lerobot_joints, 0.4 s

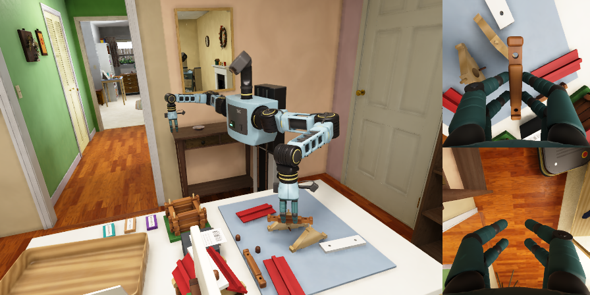R joints 95 109 -87 108 91 -98 -76, 310 -538 160, 0 0 -100, 26 96 0, 26, tips 18 -21 131, 19 21 131, -19 22 131, -19 -21 131. L joints 72 109 -77 95 -91 83 33, 306 629 132, 3 12 -99, 70 71 10, 13, tips 19 13 129, 19 -16 131, -19 -15 131, -19 14 130. Torso joints 656. Base. Camera 831 1173 674, -43 -83 -36, -88 48 -5
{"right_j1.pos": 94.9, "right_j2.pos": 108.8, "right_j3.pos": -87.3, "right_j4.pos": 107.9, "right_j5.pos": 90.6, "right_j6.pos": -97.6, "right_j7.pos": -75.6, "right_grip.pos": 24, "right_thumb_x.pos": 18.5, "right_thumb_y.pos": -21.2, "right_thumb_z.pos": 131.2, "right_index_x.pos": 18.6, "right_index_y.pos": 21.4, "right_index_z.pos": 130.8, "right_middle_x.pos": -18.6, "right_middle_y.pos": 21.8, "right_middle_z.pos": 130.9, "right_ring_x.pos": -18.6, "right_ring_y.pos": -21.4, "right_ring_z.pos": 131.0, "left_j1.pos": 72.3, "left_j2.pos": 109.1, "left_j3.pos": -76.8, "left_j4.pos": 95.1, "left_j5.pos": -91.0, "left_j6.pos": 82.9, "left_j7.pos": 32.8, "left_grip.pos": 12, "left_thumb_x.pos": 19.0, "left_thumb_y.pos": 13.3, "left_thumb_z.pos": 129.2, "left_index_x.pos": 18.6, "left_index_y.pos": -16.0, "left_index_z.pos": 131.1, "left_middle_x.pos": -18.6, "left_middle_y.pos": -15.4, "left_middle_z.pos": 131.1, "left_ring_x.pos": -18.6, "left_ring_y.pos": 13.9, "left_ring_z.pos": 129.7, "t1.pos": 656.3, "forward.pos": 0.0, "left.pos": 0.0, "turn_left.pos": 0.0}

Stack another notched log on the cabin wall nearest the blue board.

{"right_j1.pos": 94.9, "right_j2.pos": 108.8, "right_j3.pos": -87.3, "right_j4.pos": 107.9, "right_j5.pos": 90.6, "right_j6.pos": -97.6, "right_j7.pos": -75.6, "right_grip.pos": 24, "right_thumb_x.pos": 18.5, "right_thumb_y.pos": -20.6, "right_thumb_z.pos": 131.2, "right_index_x.pos": 18.6, "right_index_y.pos": 21.5, "right_index_z.pos": 130.8, "right_middle_x.pos": -18.6, "right_middle_y.pos": 21.0, "right_middle_z.pos": 130.8, "right_ring_x.pos": -18.6, "right_ring_y.pos": -21.0, "right_ring_z.pos": 130.9, "left_j1.pos": 71.4, "left_j2.pos": 93.8, "left_j3.pos": -70.3, "left_j4.pos": 101.9, "left_j5.pos": -92.6, "left_j6.pos": 90.0, "left_j7.pos": 33.6, "left_grip.pos": 0, "left_thumb_x.pos": 18.9, "left_thumb_y.pos": -14.4, "left_thumb_z.pos": 112.5, "left_index_x.pos": 18.6, "left_index_y.pos": 28.6, "left_index_z.pos": 95.4, "left_middle_x.pos": -18.6, "left_middle_y.pos": 28.8, "left_middle_z.pos": 95.7, "left_ring_x.pos": -18.6, "left_ring_y.pos": -27.3, "left_ring_z.pos": 98.4, "t1.pos": 656.3, "forward.pos": 0.0, "left.pos": 0.0, "turn_left.pos": 0.0}
